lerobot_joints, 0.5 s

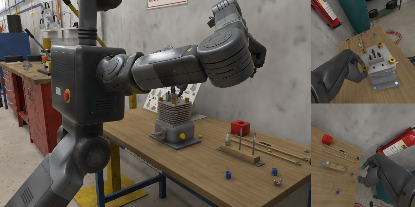R joints 148 78 -113 119 -96 89 -128, 412 -379 1113, 0 0 -100, 97 -25 0, 14, tips 14 27 124, 15 68 125, 7 43 74, -10 40 66, -22 39 59. L joints 79 28 -62 86 103 -81 -22, 469 35 968, -25 -4 -97, -15 99 0, 7, tips 14 -31 124, 15 -64 125, 6 -44 64, -10 -41 57, -22 -41 52. Torso joints 251. Base. Camera -352 -892 1233, 58 78 -24, 80 -60 -1
{"right_j1.pos": 148.4, "right_j2.pos": 78.1, "right_j3.pos": -112.9, "right_j4.pos": 118.5, "right_j5.pos": -96.4, "right_j6.pos": 89.4, "right_j7.pos": -128.3, "right_grip.pos": 15, "right_thumb_x.pos": 14.4, "right_thumb_y.pos": 26.6, "right_thumb_z.pos": 124.1, "right_index_x.pos": 15.3, "right_index_y.pos": 67.6, "right_index_z.pos": 125.1, "right_middle_x.pos": 6.6, "right_middle_y.pos": 43.5, "right_middle_z.pos": 73.8, "right_ring_x.pos": -9.9, "right_ring_y.pos": 40.1, "right_ring_z.pos": 66.0, "right_little_x.pos": -21.5, "right_little_y.pos": 39.0, "right_little_z.pos": 59.2, "left_j1.pos": 79.2, "left_j2.pos": 28.3, "left_j3.pos": -62.0, "left_j4.pos": 85.7, "left_j5.pos": 103.3, "left_j6.pos": -81.5, "left_j7.pos": -22.3, "left_grip.pos": 8, "left_thumb_x.pos": 13.5, "left_thumb_y.pos": -31.4, "left_thumb_z.pos": 123.8, "left_index_x.pos": 15.5, "left_index_y.pos": -63.7, "left_index_z.pos": 125.1, "left_middle_x.pos": 6.2, "left_middle_y.pos": -43.8, "left_middle_z.pos": 63.8, "left_ring_x.pos": -9.7, "left_ring_y.pos": -40.5, "left_ring_z.pos": 56.8, "left_little_x.pos": -22.2, "left_little_y.pos": -40.7, "left_little_z.pos": 51.9, "t1.pos": 251.2, "forward.pos": 0.0, "left.pos": 0.0, "turn_left.pos": 0.0}

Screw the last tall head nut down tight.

{"right_j1.pos": 148.3, "right_j2.pos": 78.1, "right_j3.pos": -112.9, "right_j4.pos": 118.3, "right_j5.pos": -96.4, "right_j6.pos": 89.3, "right_j7.pos": -128.5, "right_grip.pos": 15, "right_thumb_x.pos": 13.9, "right_thumb_y.pos": 26.0, "right_thumb_z.pos": 124.6, "right_index_x.pos": 15.3, "right_index_y.pos": 67.3, "right_index_z.pos": 125.1, "right_middle_x.pos": 6.5, "right_middle_y.pos": 44.0, "right_middle_z.pos": 73.9, "right_ring_x.pos": -9.9, "right_ring_y.pos": 40.1, "right_ring_z.pos": 66.4, "right_little_x.pos": -21.2, "right_little_y.pos": 39.2, "right_little_z.pos": 58.4, "left_j1.pos": 74.5, "left_j2.pos": 35.6, "left_j3.pos": -61.0, "left_j4.pos": 114.9, "left_j5.pos": 61.3, "left_j6.pos": -78.0, "left_j7.pos": 54.6, "left_grip.pos": 6, "left_thumb_x.pos": 14.8, "left_thumb_y.pos": -33.1, "left_thumb_z.pos": 123.8, "left_index_x.pos": 15.5, "left_index_y.pos": -62.7, "left_index_z.pos": 125.1, "left_middle_x.pos": 6.2, "left_middle_y.pos": -43.6, "left_middle_z.pos": 74.6, "left_ring_x.pos": -9.7, "left_ring_y.pos": -40.5, "left_ring_z.pos": 65.8, "left_little_x.pos": -21.2, "left_little_y.pos": -38.7, "left_little_z.pos": 59.9, "t1.pos": 250.9, "forward.pos": 0.0, "left.pos": 0.1, "turn_left.pos": 0.0}
